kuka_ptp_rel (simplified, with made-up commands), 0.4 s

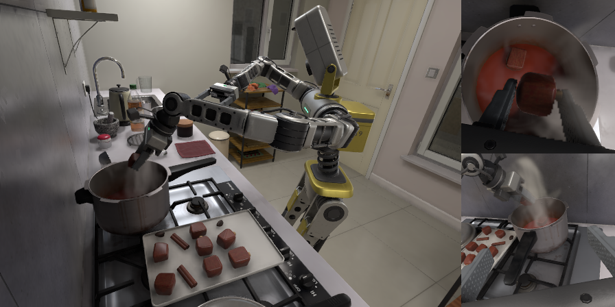R joints 116 31 -106 109 -133 18 67, 501 77 331, 53 80 -27, 84 -55 1, 110. L joints 108 49 -103 65 -95 63 40, 654 389 233, 58 7 -81, 32 -94 14, 49. Torso joints 459. Base. Camera 354 988 582, 5 -89 -45, -99 -8 6

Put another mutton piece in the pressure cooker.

L: PTP_REL {A1 -9.04, A2 -13.68, A3 2.41, A4 -21.78, A5 0.46, A6 -11.17, A7 -5.89}
L: GRIP(47.4)
